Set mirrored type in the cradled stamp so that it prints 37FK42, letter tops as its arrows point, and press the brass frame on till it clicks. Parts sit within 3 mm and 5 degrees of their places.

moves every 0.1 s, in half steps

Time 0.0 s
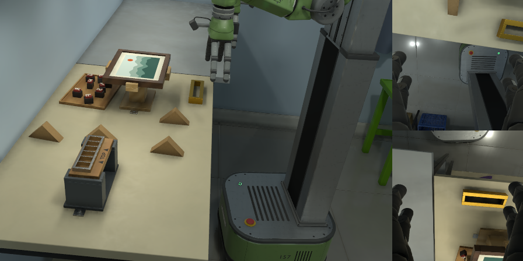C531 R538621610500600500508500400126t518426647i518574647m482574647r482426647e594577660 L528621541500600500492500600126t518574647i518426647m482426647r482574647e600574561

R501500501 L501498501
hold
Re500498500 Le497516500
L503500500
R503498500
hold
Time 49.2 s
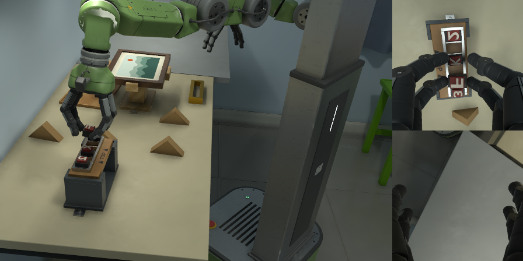C531 R541644651501600500412501452126t518426647i518574647m482574647r482426647e609598620 L453628451491597479401493511023t518520647i518481647m482480647r482520647e514573517

L506512497500492500500
hold
hold
L501498501m500508497
L501500501r500492498
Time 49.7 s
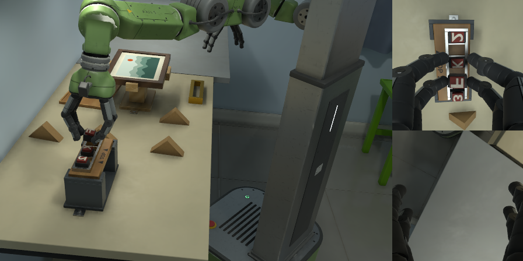C531 R541644651501600500412501452126t518426647i518574647m482574647r482426647e609598620 L453630450492597479401493508023t518520647i518481647m482480647r482520647e514574517

L500512503500498500500
L500524503500494500500
L500522503
L500514500
L503508500r500491498
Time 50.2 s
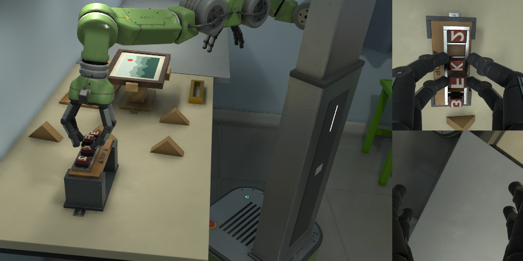C531 R541644651501600500412501452126t518426647i518574647m482574647r482426647e609598620 L453635450492597479400493505023t518520647i518481647m482481646r482521647e513575517

L503504500
L504502499
L506500497r500491497
L507500496497500500500m500508498
L506500497494500497500
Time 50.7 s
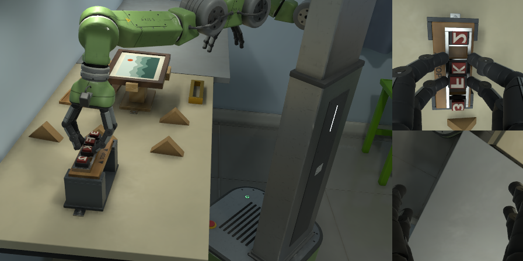C531 R541644651501600500412501452126t518426647i518574647m482574647r482426647e609598620 L454636450492597478400493505023t518520647i518481647m482480646r482520647e514576517

L503500503488500492500r500491497
L498502507481502488500m500508498
L495504510479502486500r500490497
L495506510481500488500
L497504508486500491500
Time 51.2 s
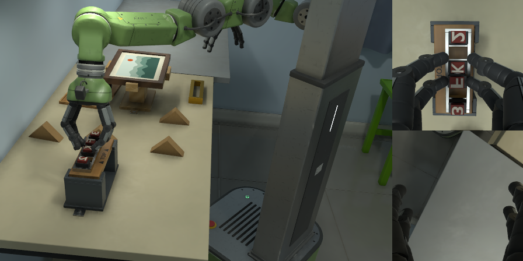C531 R541644652501600500412501452126t518426647i518574647m482574647r482426647e609598620 L453636451501593464400504506023t518520647i518481647m482480647r482520647e512578522

L498500504490500495500
hold
hold
Lr500491497
hold
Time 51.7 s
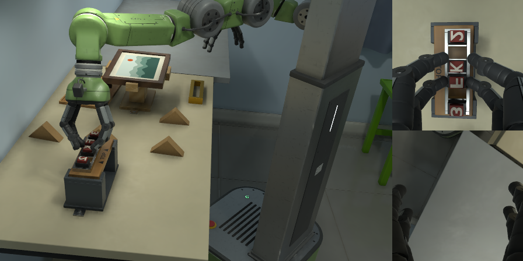C531 R541644651501600500412501452126t518426647i518574647m482574647r482426647e609598620 L452637451503591460400506506023t518520647i518481647m482480647r482519647e512579523

Lt500506500i500494500m500503498r500497498
Lt500509500i500491500m500498498r500502498
Lm500497498r500504498
Lm500496499r500505499
Lm500495500r500506501
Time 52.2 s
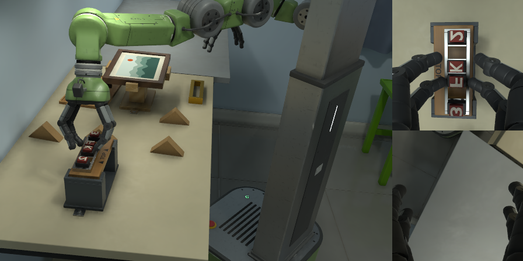C531 R541644651501600500412501452126t518426647i518574647m482574647r482426647e609598620 L452637451503592460400506506041t518528647i518472647m482476645r482524645e512579523

Lm500495501r500505502
L503492500
L504480502m500498501r500502501
L500470508500514500500
L494468520501536501500
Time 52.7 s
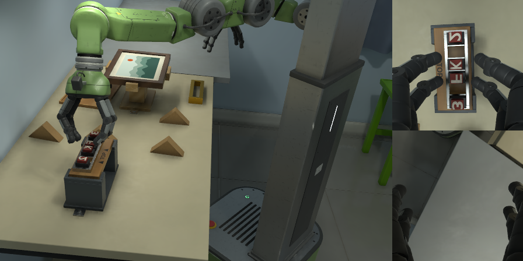C531 R541644651501600500412501452126t518426647i518574647m482574647r482426647e609598620 L452632452500592460401506514041t518529647i518472647m482472646r482528647e513578524

L489472535504560504500
L486478543505578506500
L482484552507588505500
L478486559507592502500
L475490567506592500500
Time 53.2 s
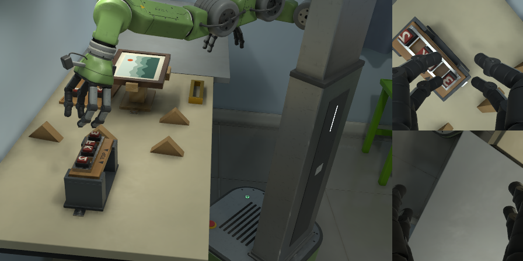C531 R541644651501600500412501452126t518426647i518574647m482574647r482426647e609598620 L446627466472593476438501578041t518529647i518472647m482472646r482528647e522580529

L473494577506592497500
L474496584504592496500t500501500i500499500m500499500r500502500
L475496588502592496500
L475496591502590496500t500504500i500496500m500496500r500504500
L477496593500590494500t500503500
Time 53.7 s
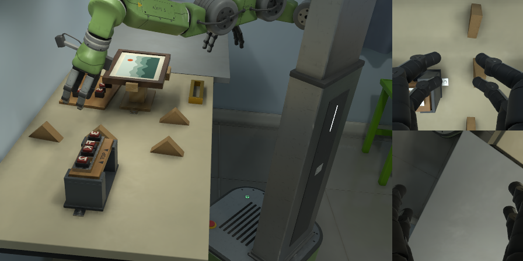C531 R541644651501600500412501452126t518426647i518574647m482574647r482426647e609598620 L438627490467594505518501598046t518531647i518470647m482470646r482531647e522579531

L478496591500590494500t500505500i500495500m500495500r500505500
L480496590500590494500i500496500m500496500r500504500
L481496588499590496500t500505500i500495500m500495500r500505500
L484498589499592496500t500504500i500495500m500495500r500504500
L485496587497590497500t500504500i500495500m500495500r500505500
